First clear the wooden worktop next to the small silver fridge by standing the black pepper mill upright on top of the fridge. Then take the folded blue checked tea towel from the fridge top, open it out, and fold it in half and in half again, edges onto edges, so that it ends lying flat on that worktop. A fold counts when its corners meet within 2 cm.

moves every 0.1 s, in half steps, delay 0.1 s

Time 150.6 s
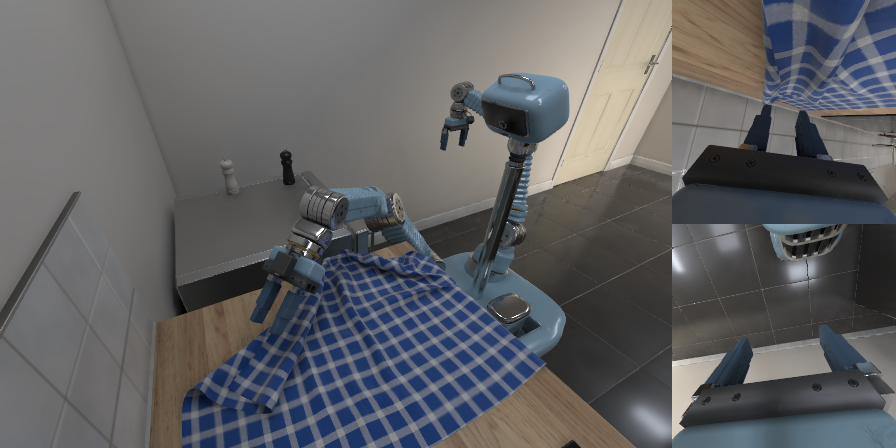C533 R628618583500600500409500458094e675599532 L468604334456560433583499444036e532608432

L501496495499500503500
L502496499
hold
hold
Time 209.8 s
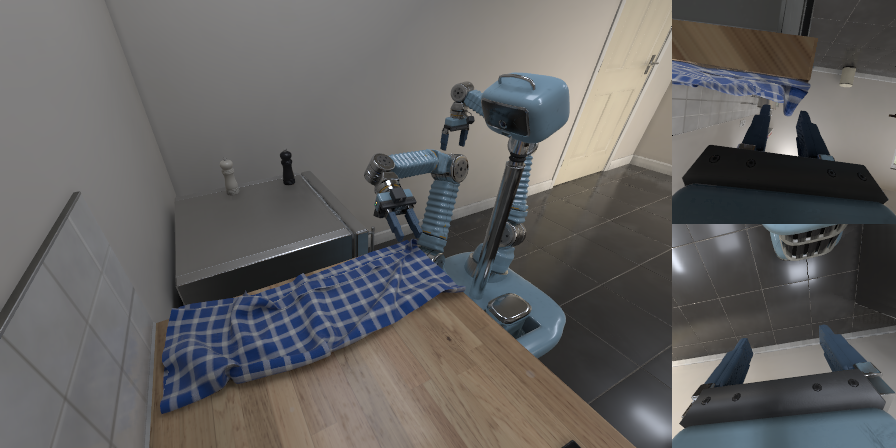C533 R628619583500600500409500458094e675599532 L544609404524540412596500527038e596605496

L520466475530498508500
L525472463533498509505
L529478458531498510500
L526480462528498509500
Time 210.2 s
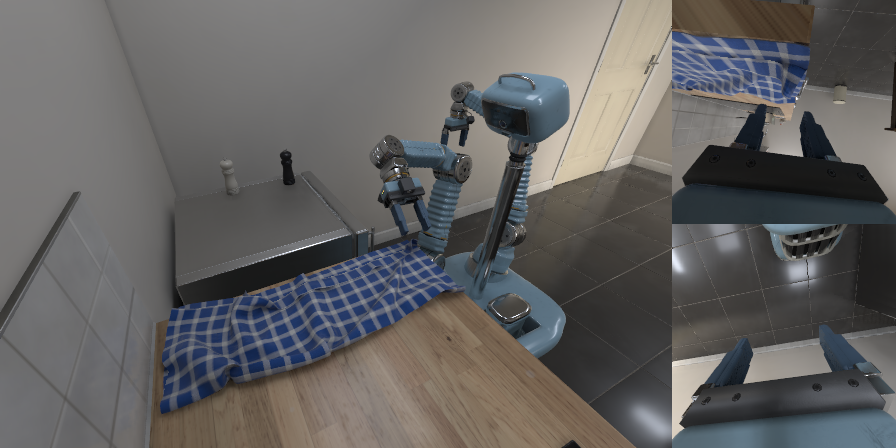C533 R628619583500600500409500458094e675599532 L548603400522557421596500527048e595600487

L521484472520498507500
L514488480514498504500
L507494489
L503496494503500501500
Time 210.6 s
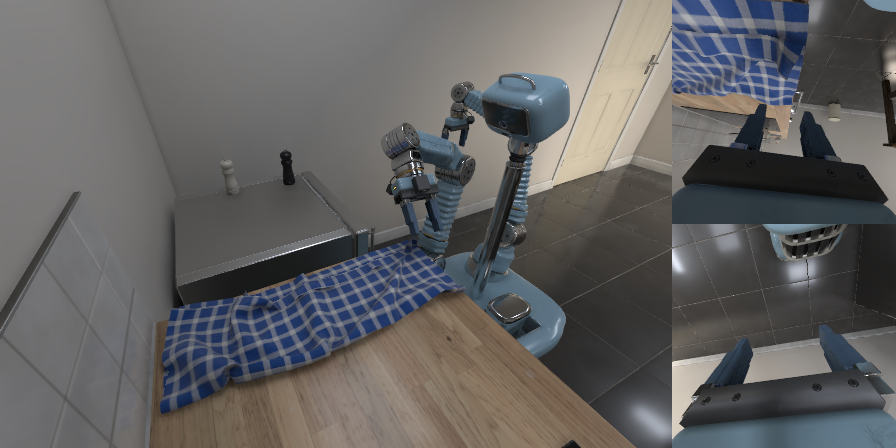C533 R628619583500600500409500458094e675599532 L552600395520570431596501528048e594598479

hold
hold
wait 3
L502498496
hold
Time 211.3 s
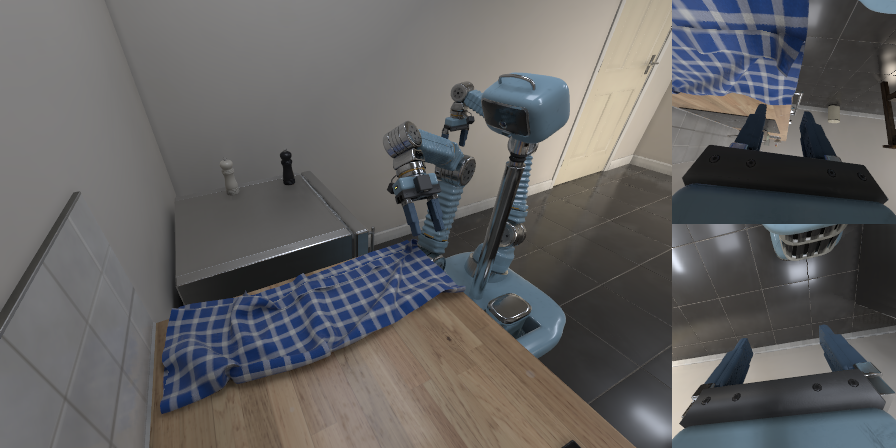C533 R628619583500600500409500458094e675599532 L552600394520570432596501528048e594597479

hold
hold
L501504497499500505500
L501510495496498514500
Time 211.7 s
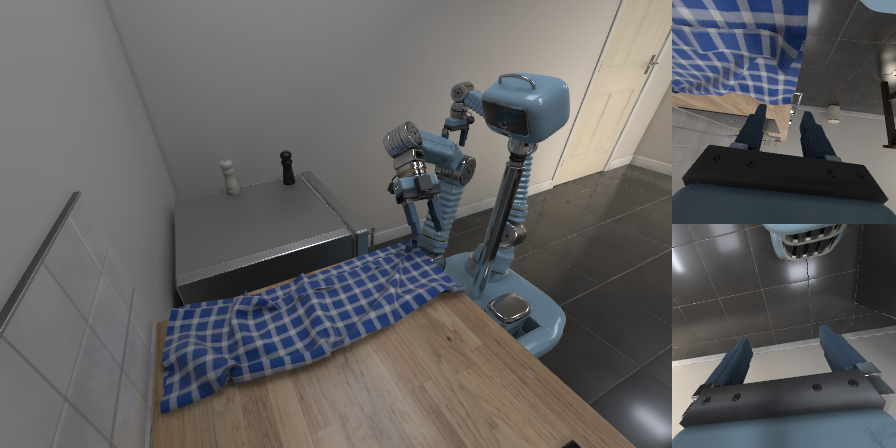C533 R628619583500600500409500458094e675599532 L552600394519570431596501528048e594597479

L505518493493498525500
L506524490491498533500
L508528491490498538500
L510528490491498540500
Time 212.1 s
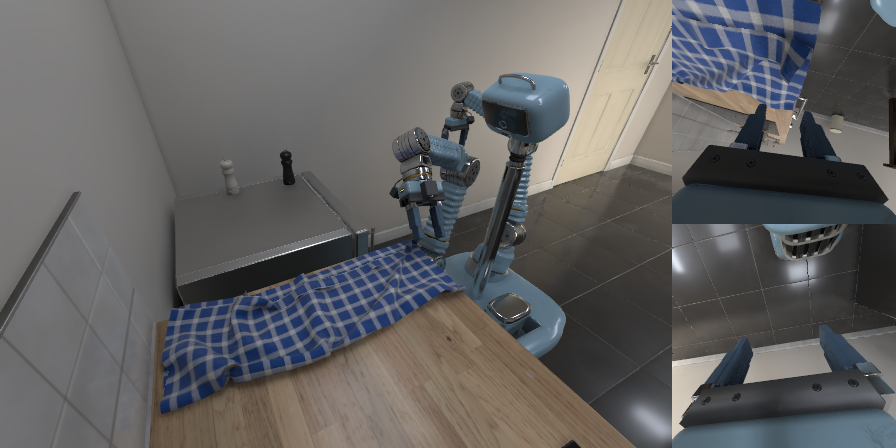C533 R628619583500600500409500458094e675599532 L553604393509569428594518529048e599599481

L508528491491500540500
L507526489489500541500
L507528489489498541500
L510526490489498541500
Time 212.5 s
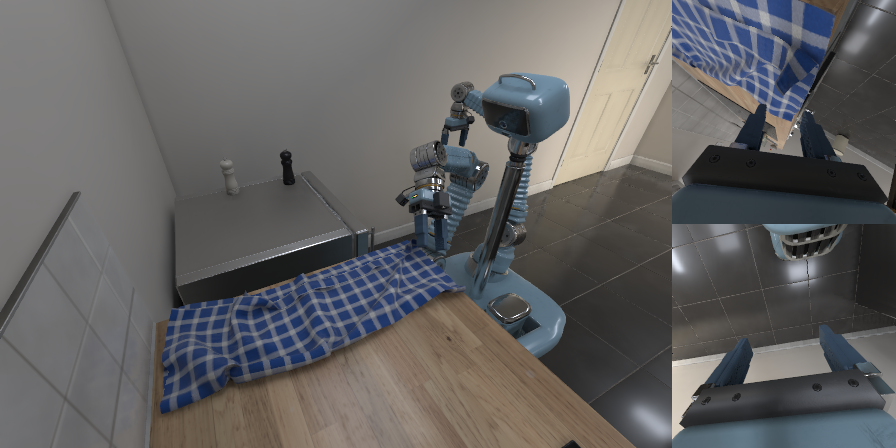C533 R628619583500600500409500458094e675599532 L555609391491564424585545528048e609605486

L508526491491498540500
L510526490491498540497
L507526489491498540500
L510526490491498540500
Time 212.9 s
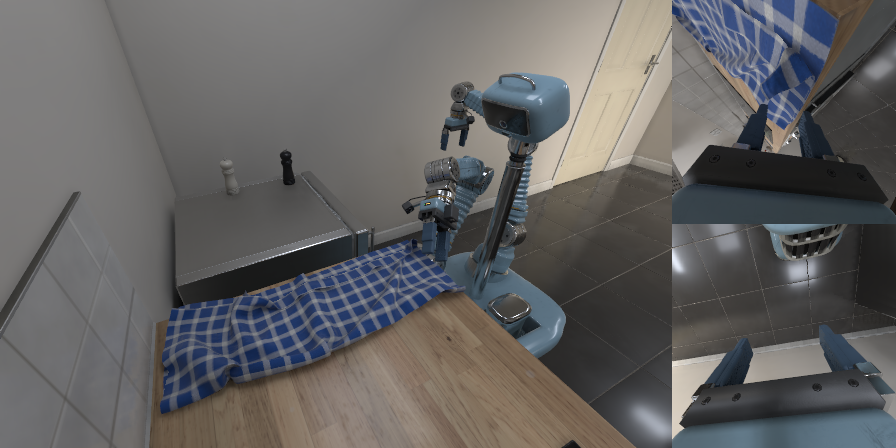C533 R628619583500600500409500458094e675599532 L556615389476554419569567525045e617612492

L508528491491498533500
L508534493493498525500
L502534496496500514500
L501530497
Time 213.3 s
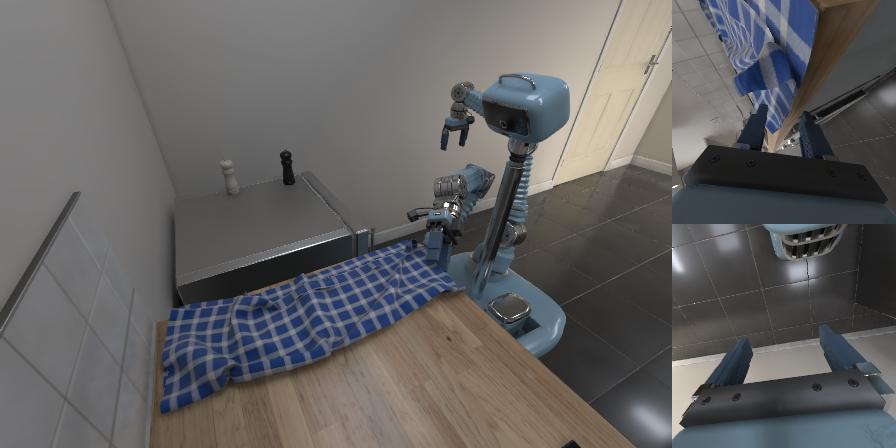C533 R628619583500600500409500458094e675599532 L558621388467544416554581522045e622619497

L501518497
hold
L508504502
L517504506
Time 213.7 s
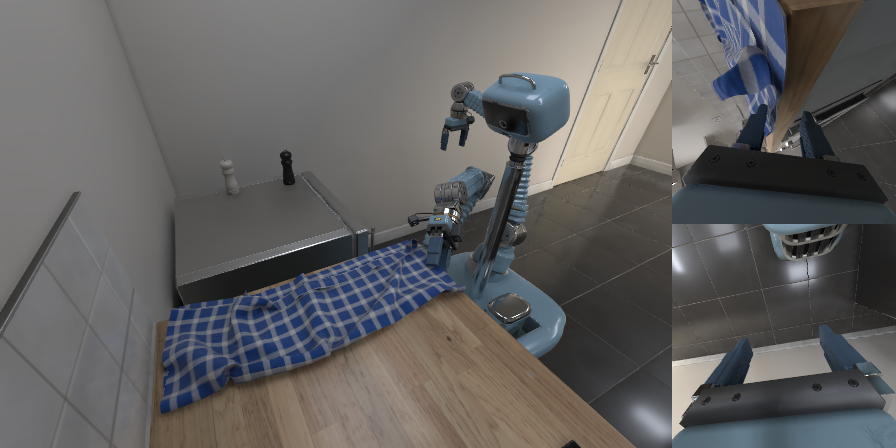C533 R628619583500600500409500458094e675599532 L558624388466543416552583521046e623621499

L523504508
L522502506501500497488
L515498503
L506492499503498498479
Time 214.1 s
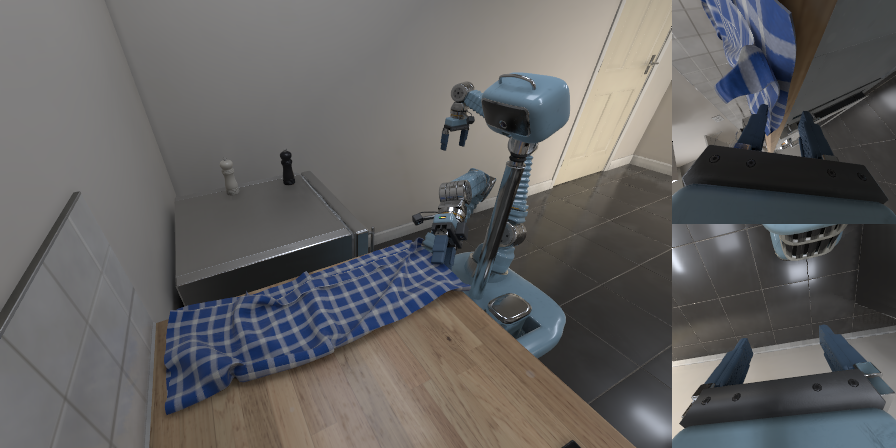C533 R628619583500600500409500458094e675599532 L562623390466541416552583520038e625624500

L495488496
L493484495501500497488
L494484497
L493484495500500500494
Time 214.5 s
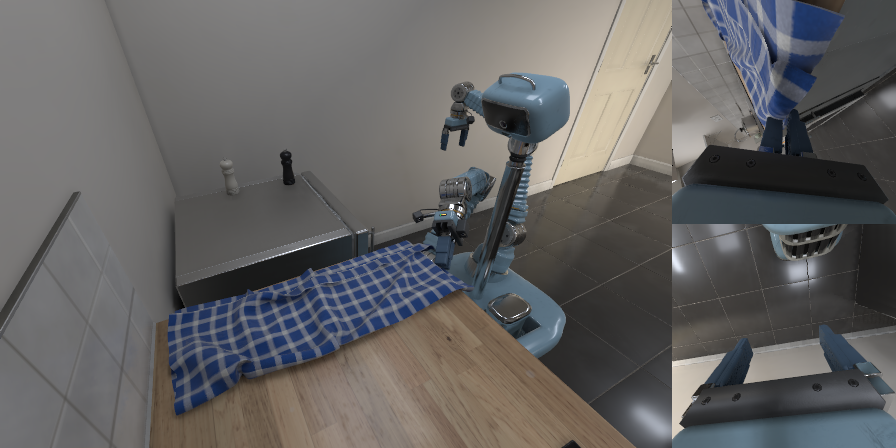C533 R628619583500600500409500458094e675599532 L562622390467543416553582521011e625623500

L493484495500500500494
L493486495
L495488496
hold
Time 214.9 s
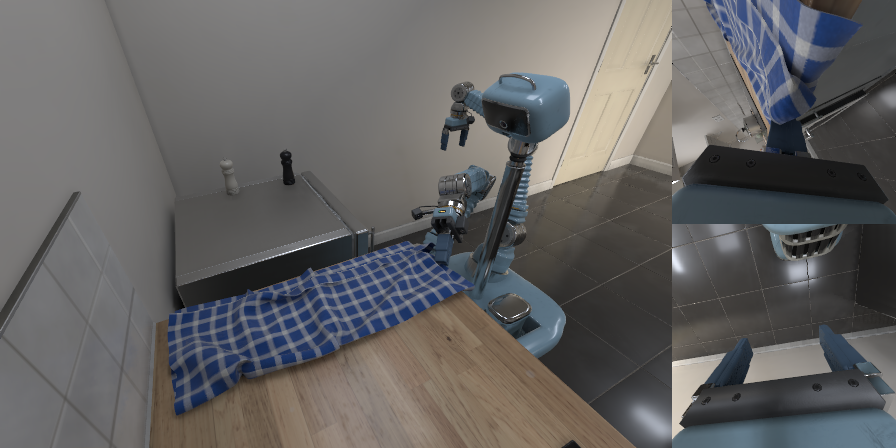C533 R628619583500600500409500458094e675599532 L561619389467543416553582521002e624622499

hold
hold
hold
hold
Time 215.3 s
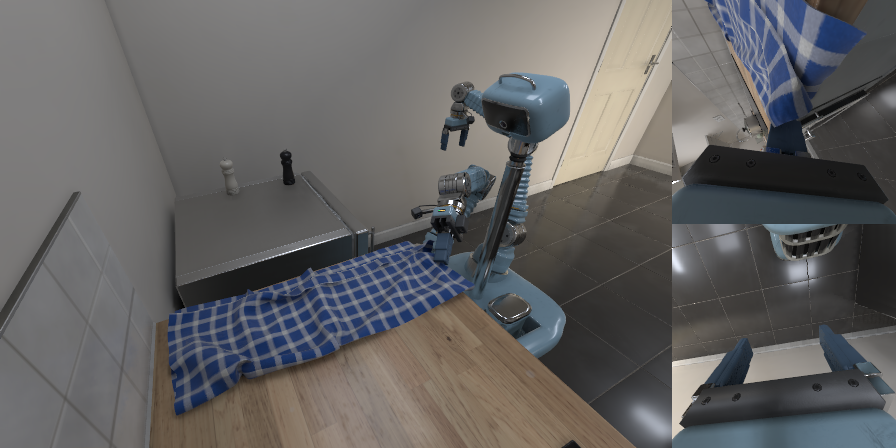C533 R628619583500600500409500458094e675599532 L560618389467543416553582521002e624621498

L498500497
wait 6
L498500497e482494513
Le462488527
Le449486536
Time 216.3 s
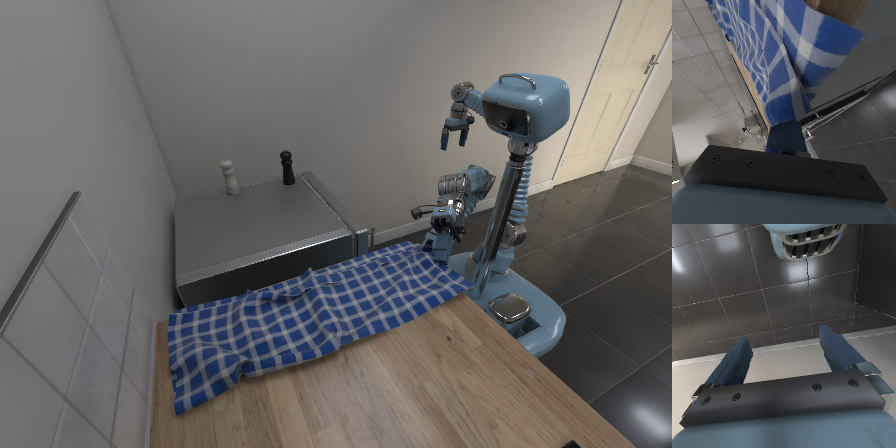C533 R628619583500600500409500458094e675599532 L560618389467543416553582521002e623621499

L503496498502500499500e455490531
L515484503501498497500
L528474505500496496500
L536464507499496494500
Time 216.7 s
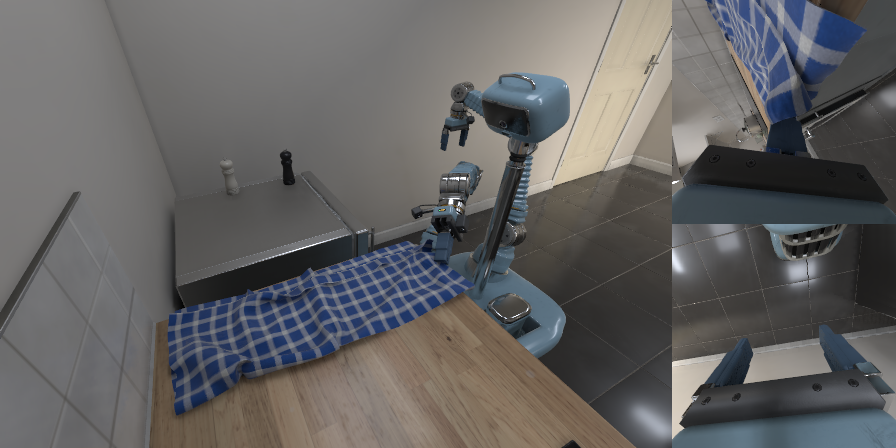C533 R628619583500600500409500458094e675599532 L561618389467544416553582522002e615619505

L541464506498496492500
L545462506497494490500
L552464507497492490500
L560466504496492489500
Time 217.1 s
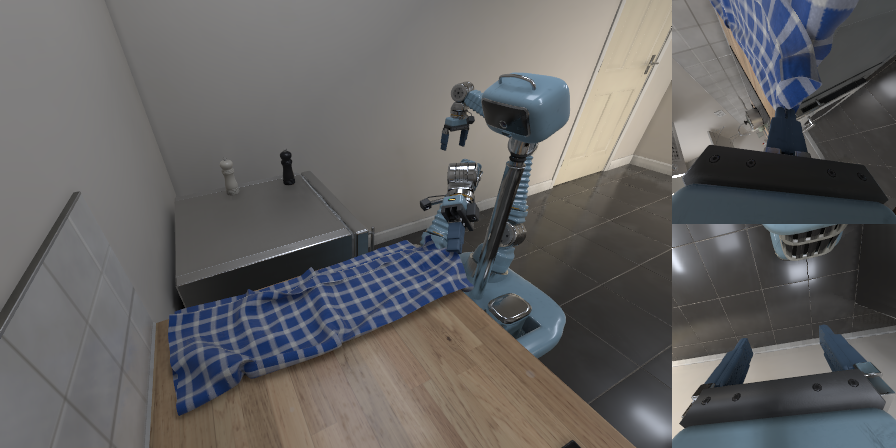C533 R628619583500600500409500458094e675599532 L569611391472544414557579522002e616620506

L567470503495490487500
L570470501494490485500
L573472502495488487500
L572472500493488488500
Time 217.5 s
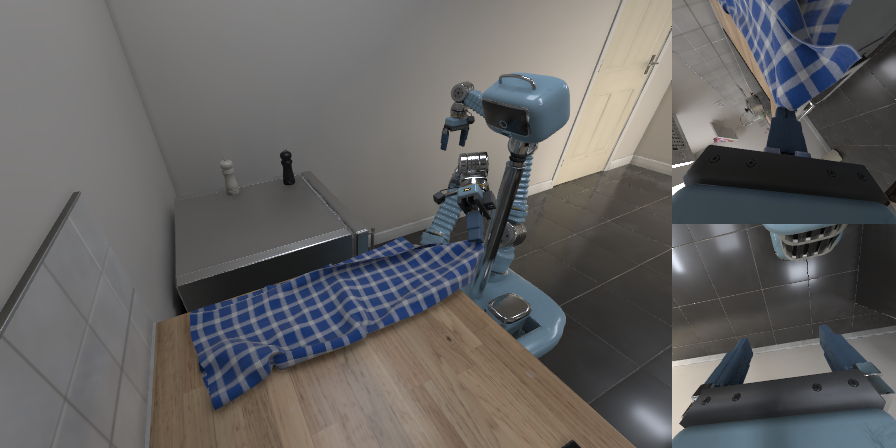C533 R628619583500600500409500458094e675599532 L581605393481543412562575523002e616622507

L573472502492488486500
L571472503494488485500
L573472502494488485500
L572472500494488485500
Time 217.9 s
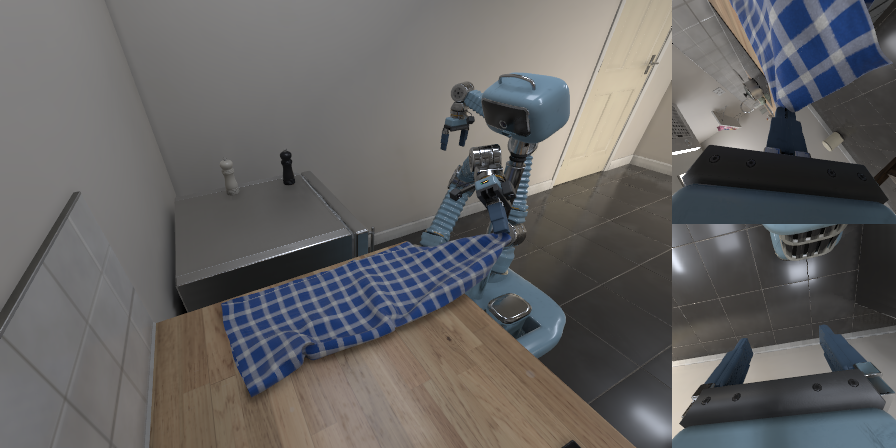C533 R628619583500600500409500458094e675599532 L595600393491540409567571524002e617624509

L567474500495490487500
L558476501496492489500
L544482500495494491500e495498503
L522490499497496495500e491498505
